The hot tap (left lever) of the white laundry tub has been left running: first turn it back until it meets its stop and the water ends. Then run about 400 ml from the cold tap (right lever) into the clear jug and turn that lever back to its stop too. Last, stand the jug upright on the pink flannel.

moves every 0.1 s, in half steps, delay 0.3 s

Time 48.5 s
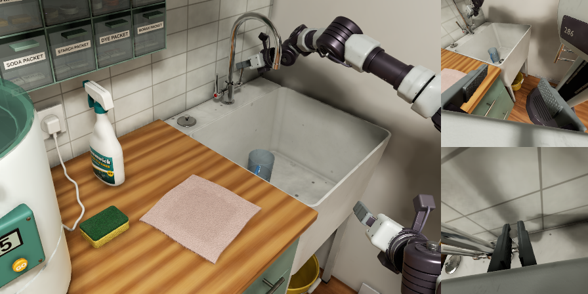C535 R526657604429549550563512577013e590593514 L590638387516546587587535466104e606635278

R503496497500500500540
R503496497500500500540
R503496497500500500540
R503496497500500500540
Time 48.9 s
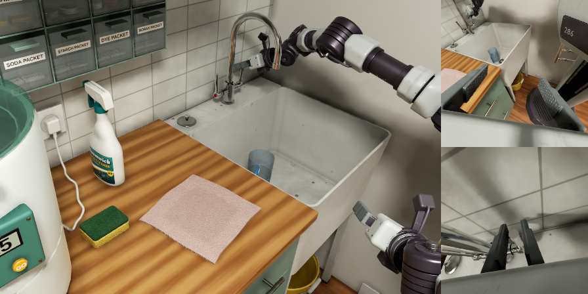C535 R525657605429549550563512577029e590593514 L590638387516546587587535466104e607635278

R503496497500500500540
R501496499501500501539
hold
hold
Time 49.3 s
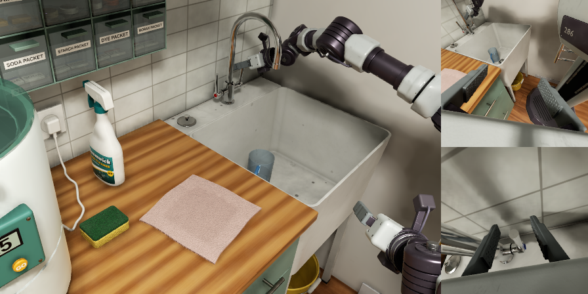C535 R526657604429550550563512577065e590593514 L590638387516546587587535466104e607635278

hold
hold
hold
R503496494
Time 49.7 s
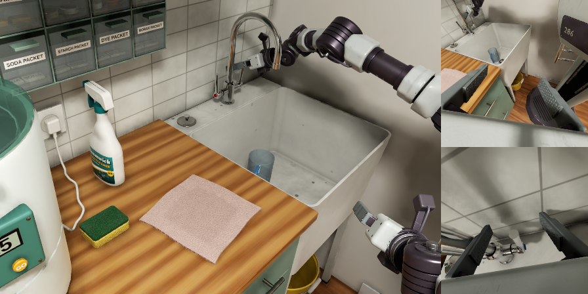C535 R526657605429549551563512577099e590593514 L590638387516546587587535466104e607635278

R507496493
R519494488500502503500
R535494476
R552498468500502500500
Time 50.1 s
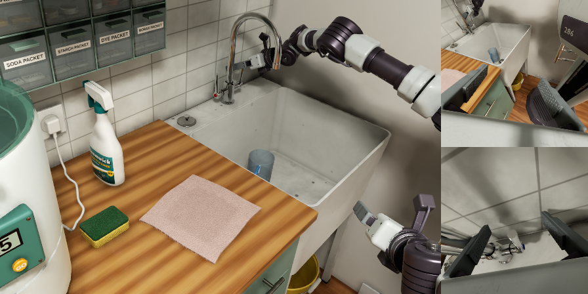C535 R526657605429549551563512577103e590593514 L590638387516546587587535466104e607635278

R568512461499504496500
R575530460499508493500
R578550460497512491500
R575564454496516490500
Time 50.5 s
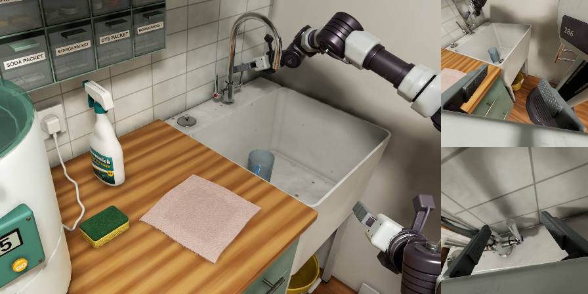C535 R532657601429548551564512576104e588588511 L590638387516546587587535466104e607635278

R565572447493518487500e471506467
R556576439493522484500e467506459
R542578431492524486500e461510446
R529576423493526487500e454516434
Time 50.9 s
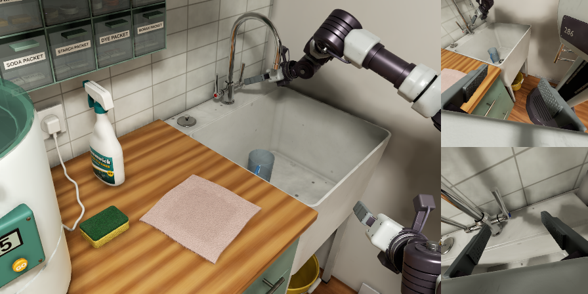C535 R546666593436553556570510571104e584586506 L590638387516546587587535466104e606635278

R519576419493528487500e445532415
R511576415492530488500e434558389
R505578418493532490500e435584372
R501582419493532493500e445604360
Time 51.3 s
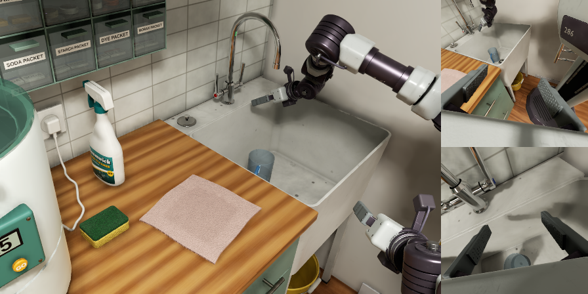C535 R554681580450561562581507559104e577588496 L590638387516546587587535466104e606635278

R502586421495532494500e463614364 Le499502501
R504586425493530496500e481614375
R502586429494530497500e498610392
R502578438494528497500e509598407
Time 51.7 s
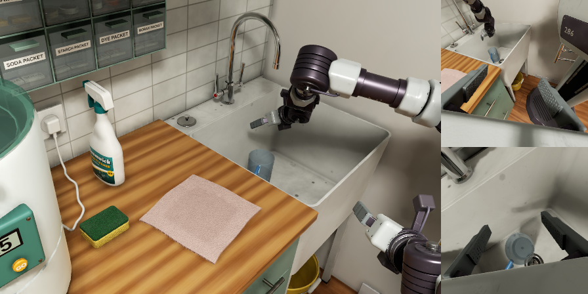C535 R555697564468567567591503541104e565602473 L590638387516546587587535466104e606635278

R502568446496524498500e514580427
R501550460497518497500e514560451
R502534473499512499500e512542466
R502518484e508524482
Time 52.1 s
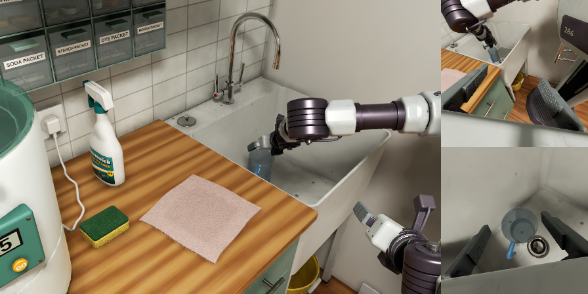C535 R555714550484570569598502521104e563623451 L590638387516546587587535466104e607635278

R503508494499502501500e503510494
hold
hold
hold
